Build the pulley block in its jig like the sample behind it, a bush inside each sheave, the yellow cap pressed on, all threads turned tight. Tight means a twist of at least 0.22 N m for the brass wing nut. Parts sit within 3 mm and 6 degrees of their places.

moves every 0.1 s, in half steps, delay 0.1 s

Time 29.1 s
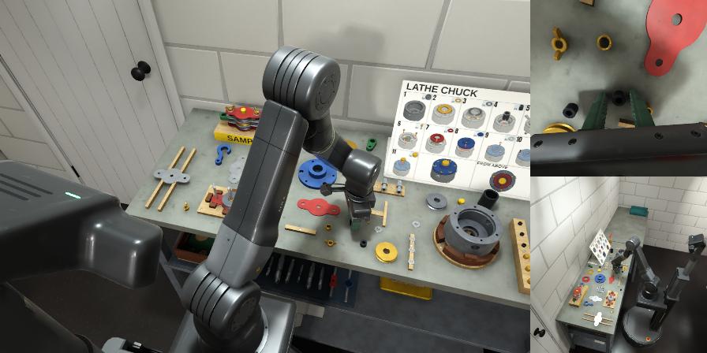C548 R549734403500600500495500600017e509595380

hold
hold
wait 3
R499476498
R494450499
R480426503
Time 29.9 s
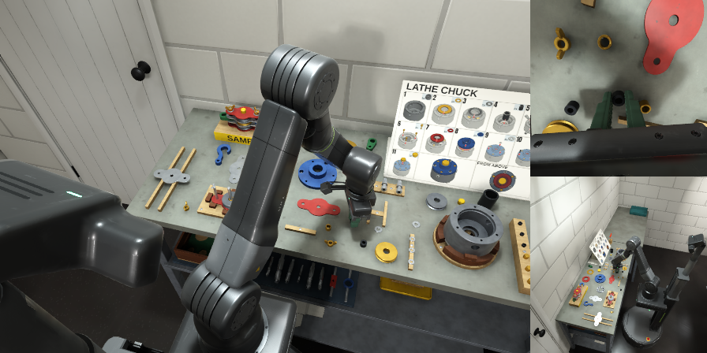C548 R549728403500600500495500600017e507592377

R459416508
R432428516500502500500
R410452520500504500500
R398472524500504500500
R394482525
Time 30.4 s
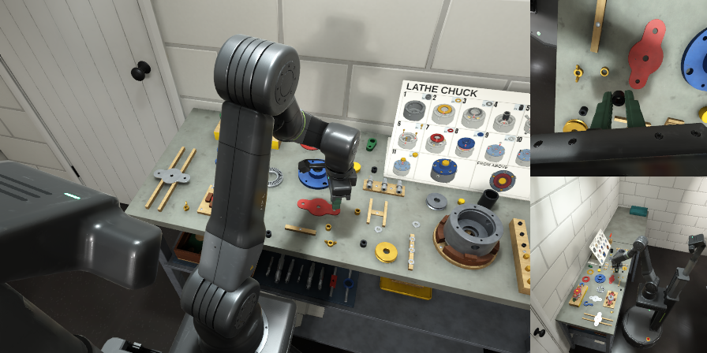C548 R530713408501600500498500600017e489581367

R394486525501504502500
R394486525
R394486525501504502500
R394488525
R394488525500504503500
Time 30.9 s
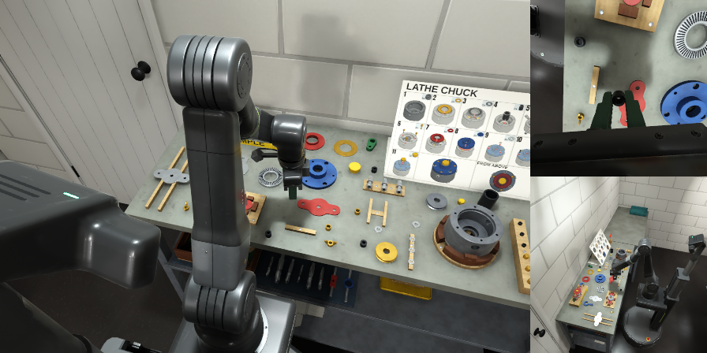C548 R501709415501600500501500600017e474577364

R394490525
R396496525501502502500
R405502524500504500500
R426506518
R451506512
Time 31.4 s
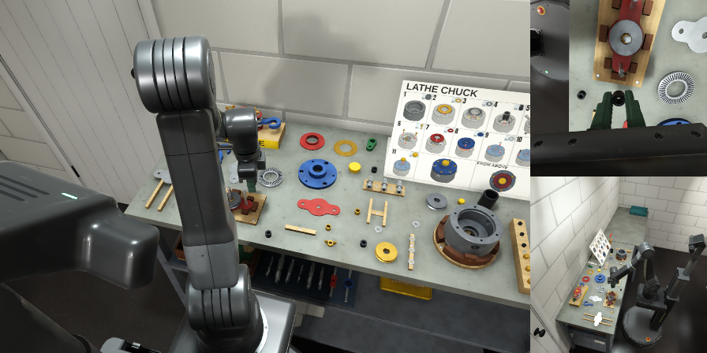C548 R475708421501600499504501600017e464577364

R476504505
R494502502501500502500
hold
hold
hold
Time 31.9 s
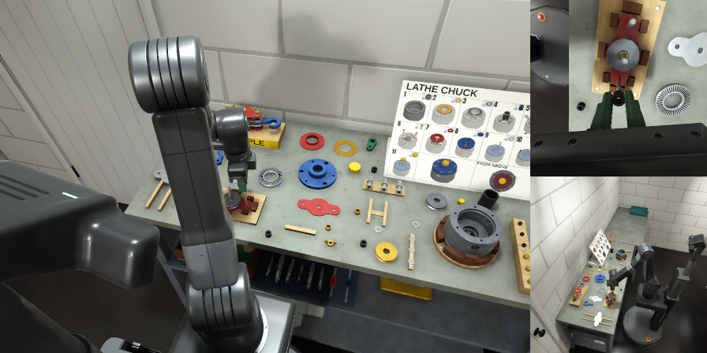C548 R472709422500600500504500600017e462578365

hold
hold
R502498499
hold
R502500499
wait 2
R500508497
R499518498
R500522500
R500526500
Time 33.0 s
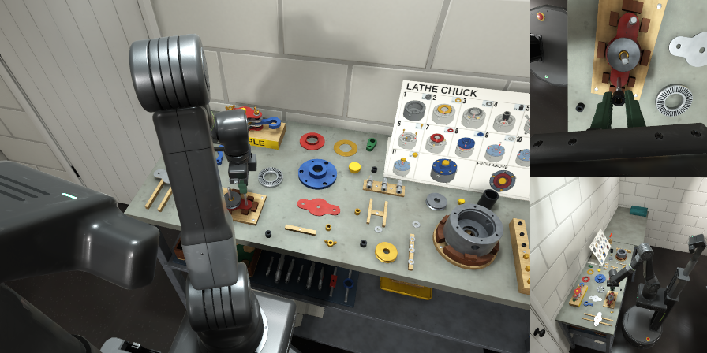C548 R472712422500600500504500600017e462579368

R500536497
R500548497
R502554499
R502552499
R502538499
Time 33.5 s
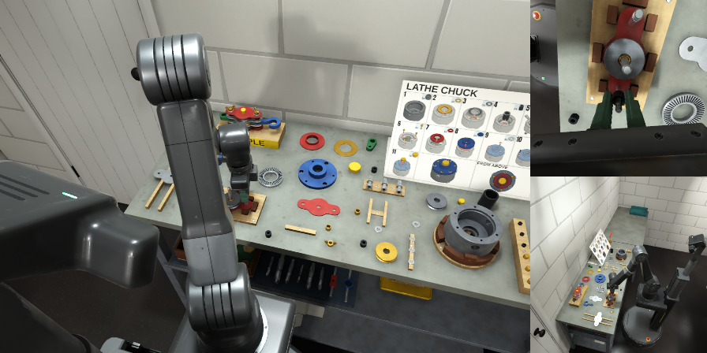C548 R472725422500600500504500600017e461585380

R500524497
R500510497
hold
hold
R502500499500500500513
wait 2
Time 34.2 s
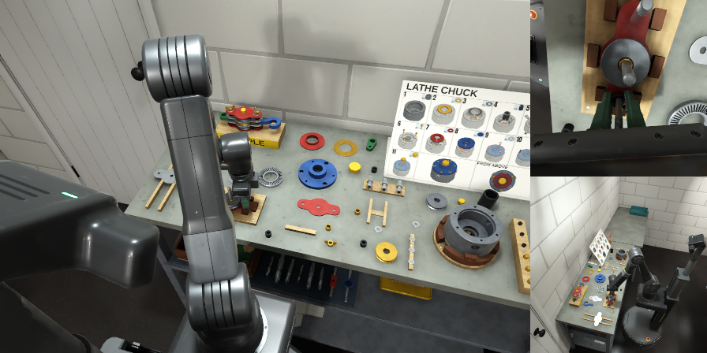C548 R472728422500600500504500600018e460587383

hold
R499500498
hold
R500486497
R500464497
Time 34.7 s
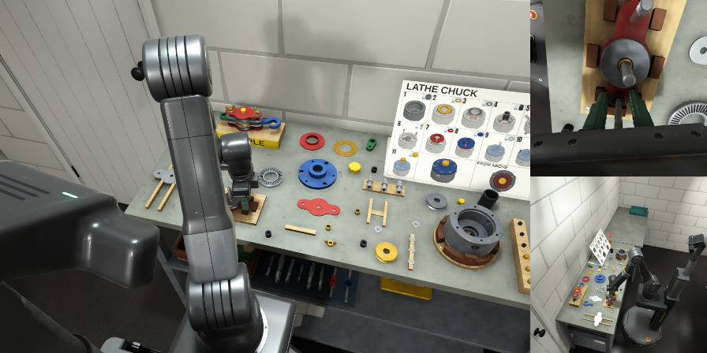C548 R472728422500600500504500600030e461586382

R502438499
R502414499
R510418483500490500500
R526446455500470500500
R544482432500454500503
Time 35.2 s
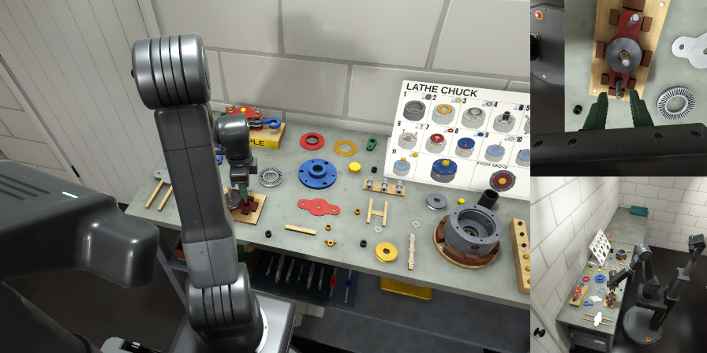C548 R475710418500600500493500600030e464577363

R551516422500448500500
R549540423500448500500
R542556433500452500500
R533556448499464498500
R521542464499476498500
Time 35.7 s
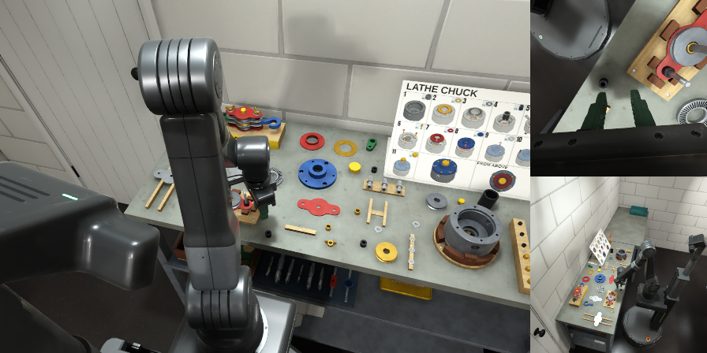C548 R486719400499600500454499589033e469577364

R512524479500486500500
R506510491
hold
hold
hold
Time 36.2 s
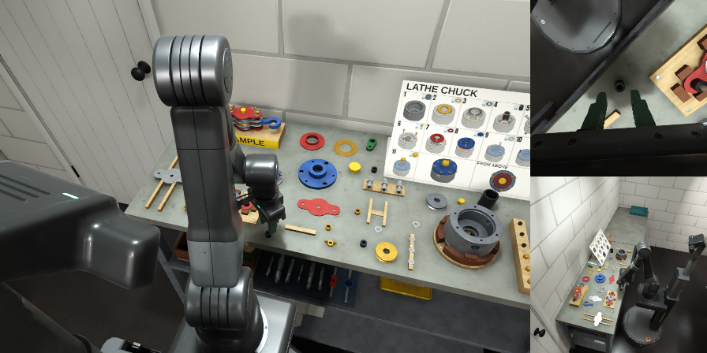C548 R489723397500600500446500584033e470579368

hold
R499514498
R497530500
R497540500
R499538498
R499530498
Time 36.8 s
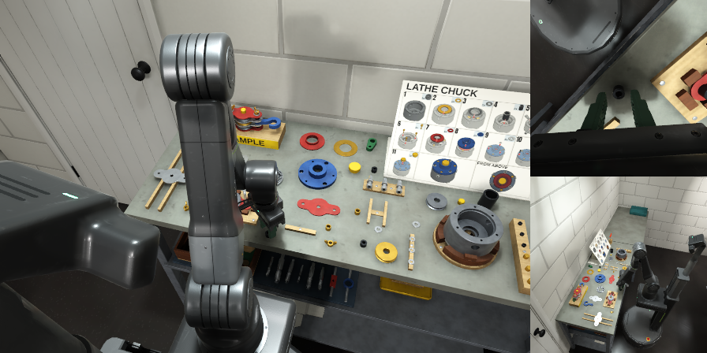C548 R488732397500600500446500584033e471583378

R499518498
R500508497
hold
hold
R500498500499500498476
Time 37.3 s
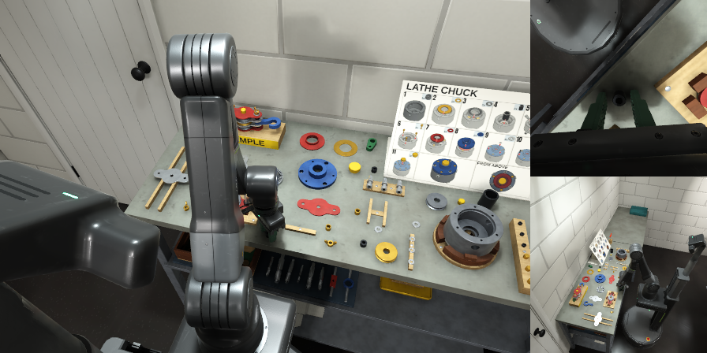C548 R488734397500600500446500584033e471585381

R500500500
hold
hold
hold
hold
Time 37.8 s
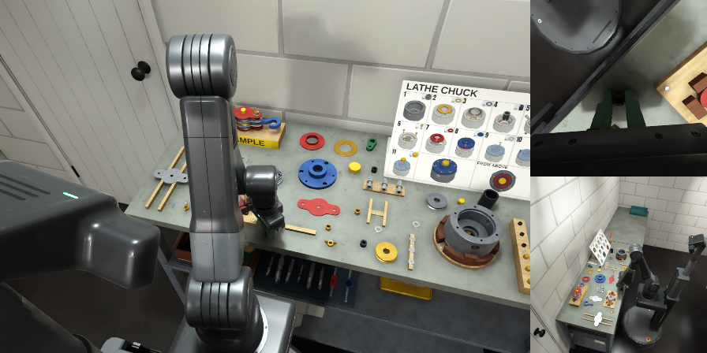C548 R488734397500600500446501584016e471586381

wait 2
R499476498
R497452500
R488430507501504502500
R474420519501512502500
R455426536500520500500
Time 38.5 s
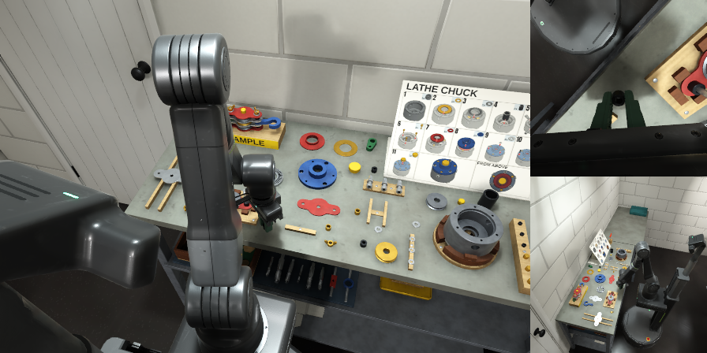C548 R484718400500600500451500587016e468577364

R438442551500528500500
R430456560500532500500
R425468564500534500500
R423476563501534502500
R423482563501534502500
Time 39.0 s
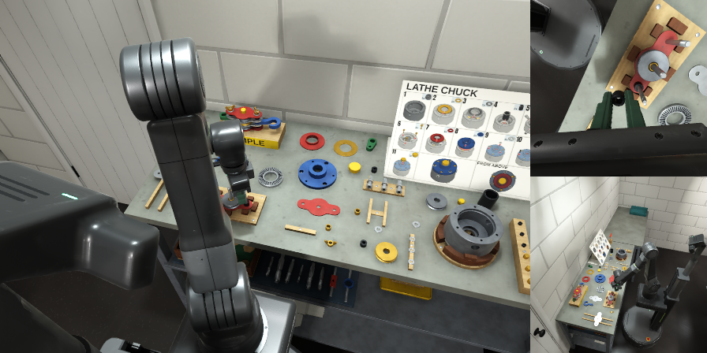C548 R466708415501600500477500597016e460576359

R427494563501534502500
R432504559501532502500
R448508544501524502500
R465506526500516500500
R484502512
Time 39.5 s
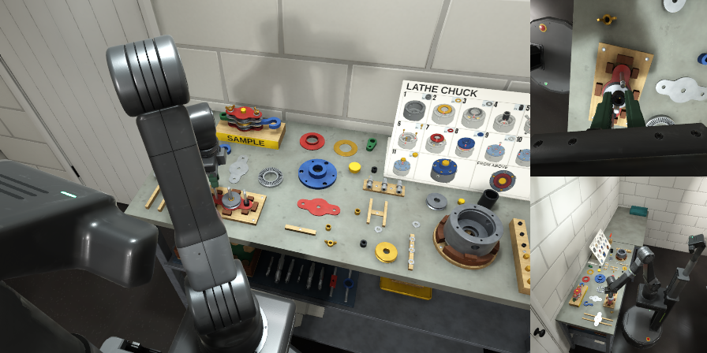C548 R449709429501600500503500600016e453580368

R497500502501502502500
hold
hold
R502508499
R503518498
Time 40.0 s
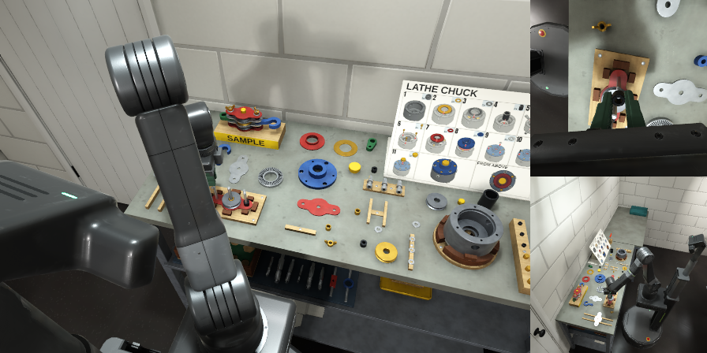C548 R449710429500600500503500600016e453580369

R503524498
R502526499
R502536499
R502548499
R500554497
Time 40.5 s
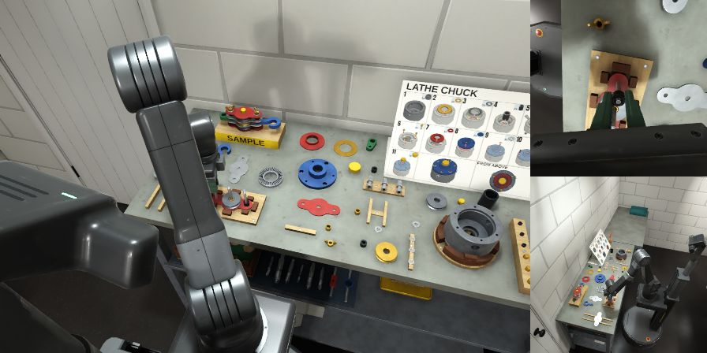C548 R449719429500600500503500600016e450584376

R500550497
R502538499
R502524499
R502510499
R500502497
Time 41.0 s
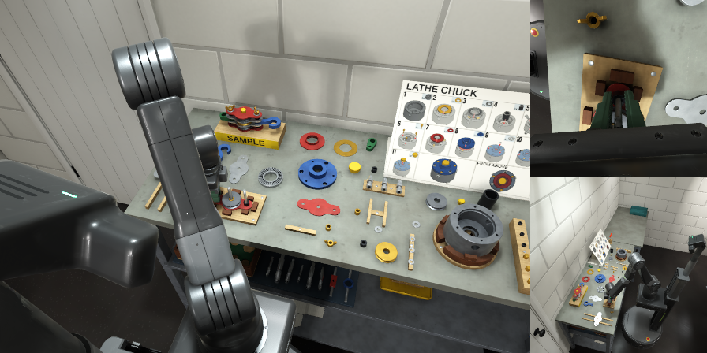C548 R449728429500600500503500600016e448589384

hold
hold
R502498499500500500514
hold
hold
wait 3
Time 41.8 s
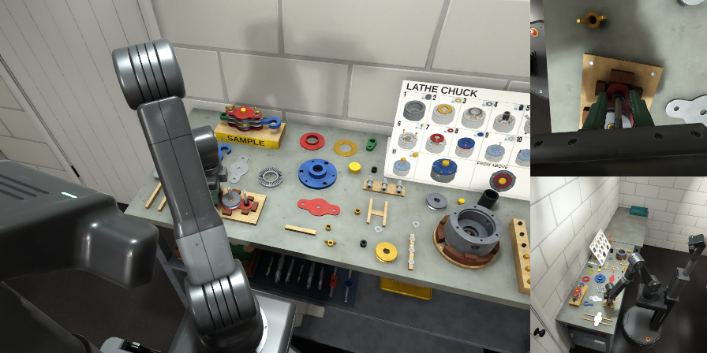C548 R449728429500600500503500600030e448589384

R500496497
R500476497
R500452497
R502424499
R504410502500496500520
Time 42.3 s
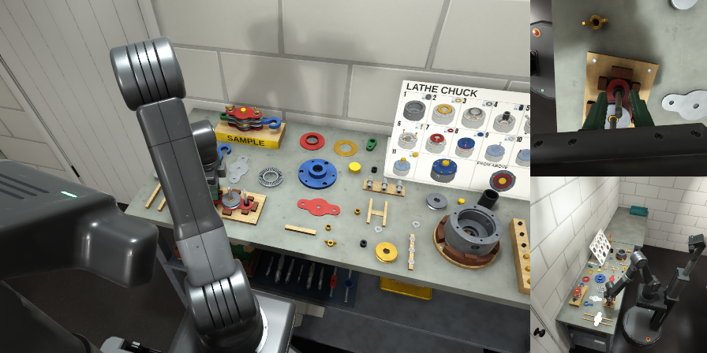C548 R449716429500600500503500600030e450584376

R514426525500470500500
R524456552500440500540
R533488573499422498540
R536508578499414498540
R537522580500410500522
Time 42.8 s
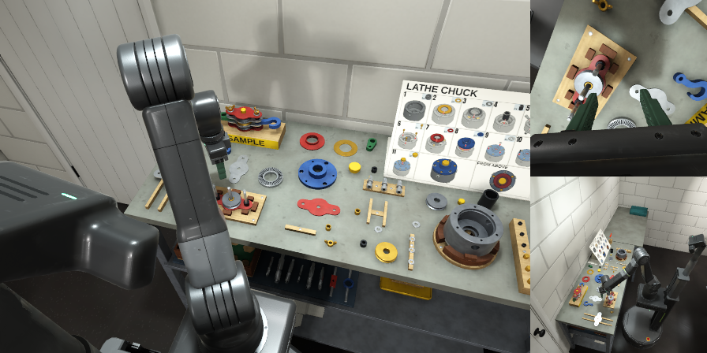C548 R457710446500600500443500582080e455585378

R536532578500410500500
R533546570500418500500
R528556561500428500500
R521548544503448500500
R513532528503468500500
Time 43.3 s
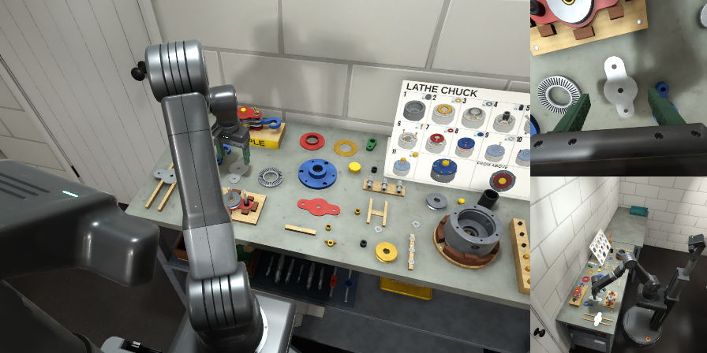C548 R464722463500600500405500532080e457597397

R506514511502484499500
hold
hold
hold
hold
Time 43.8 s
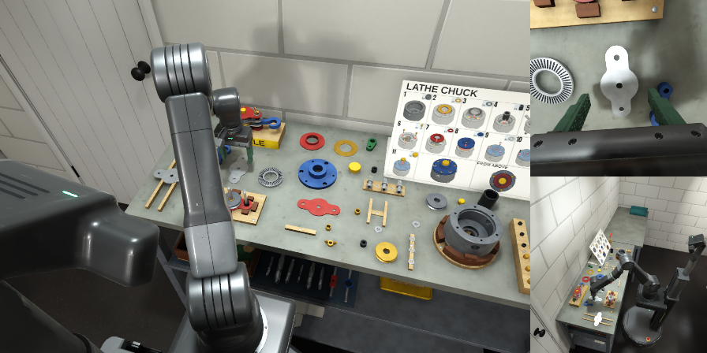C548 R464723464500600500404500527080e457599399

hold
R500514497
R499532498
R500542500
R500540500
R500530497
R500520497
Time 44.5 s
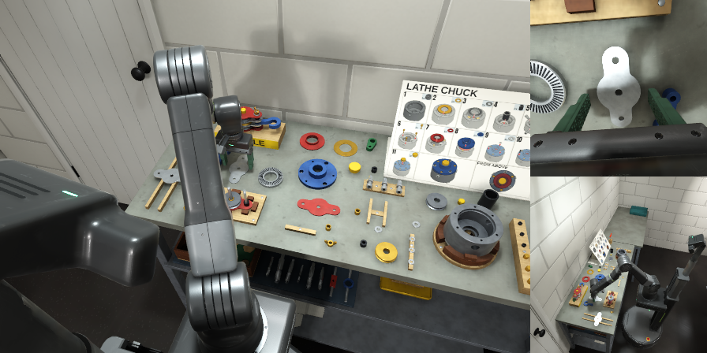C548 R464733464500600500404500528080e456604404

hold
hold
R500498497501498502476
hold
R502500499500500500500
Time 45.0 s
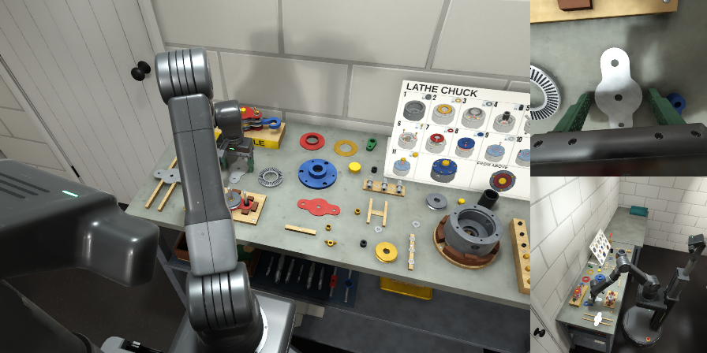C548 R464734464500600500404500527080e456604404

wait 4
R500498497
hold
hold
hold
R500476497
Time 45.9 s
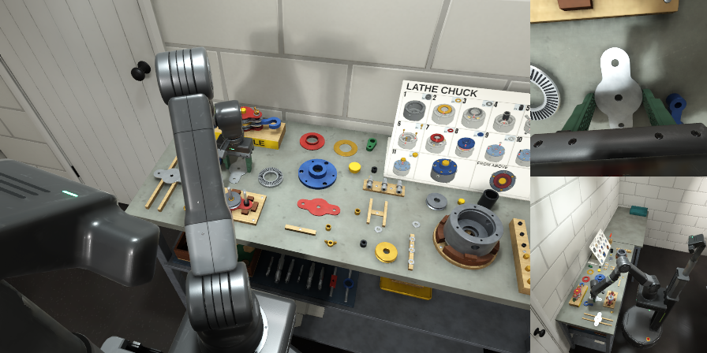C548 R464734464500600500404500527065e456605405

R501452494500498500500
R501428484500484500500
R498416471500468500500
R496416451500446500500
R494426432498426501500
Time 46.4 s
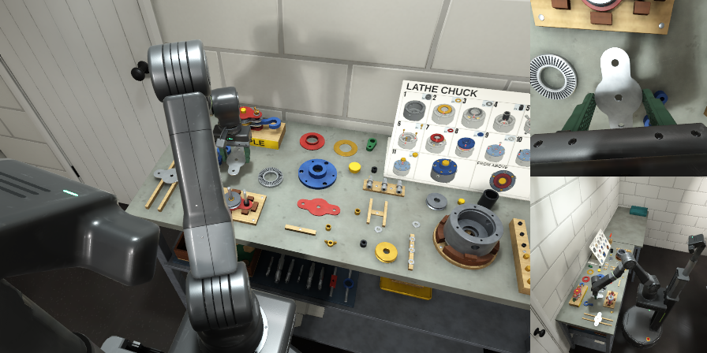C548 R463717458500600500400500503065e457593391

R495446424498416501500
R495464424500414500500
R495480424500412500500
R494492422499412498500
R493502425500416500500
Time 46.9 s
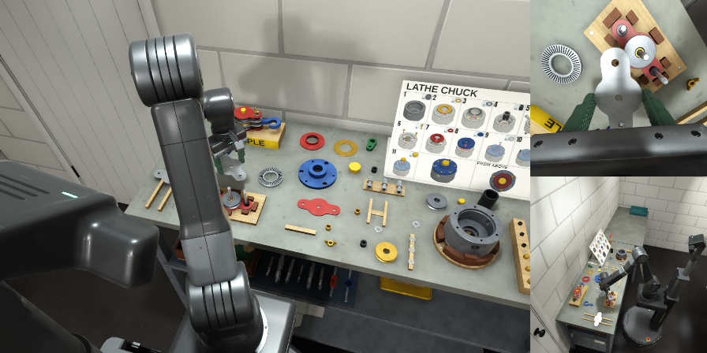C548 R462708437500600500430500429065e458582374

R494506432500424500500
R496504448500442500500
R496504465500460500500
R500502483500480500500
R501500494
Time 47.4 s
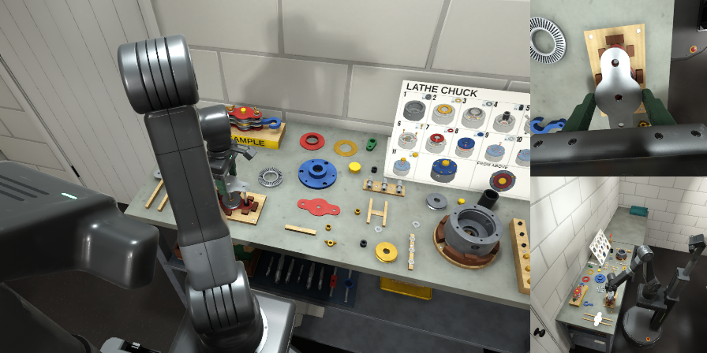C548 R461710425500600500471500404065e458579367

hold
hold
R500506500
R498514501
R498518501
R499520498
